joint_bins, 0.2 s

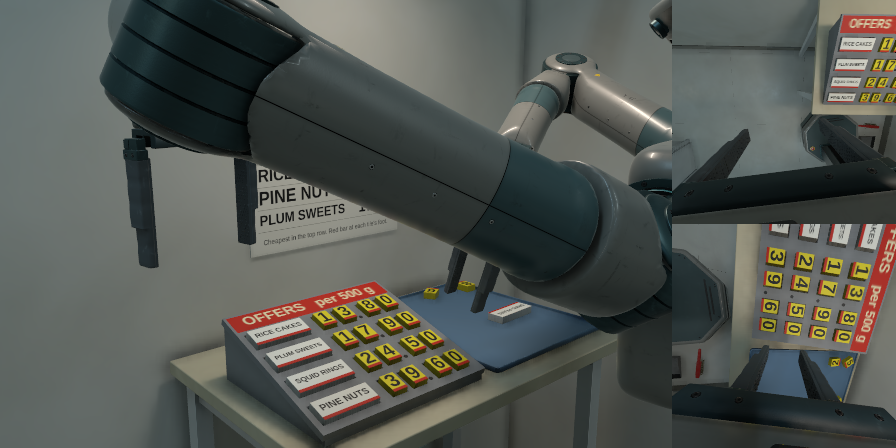R joints 117 28 -112 139 -97 75 28, 465 -114 147, 31 -5 -95, 94 -15 31, 55. L joints 145 60 -125 105 118 -98 38, 500 418 336, 0 0 -100, 0 -100 0, 128. Torso joints 625. Base. Camera -121 850 510, 67 -72 -20, -73 -68 -2

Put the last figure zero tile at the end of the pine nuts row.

140 150 129 116 144 132 91 109 128 128 128 128 128 128 128 255 127 128 128 128
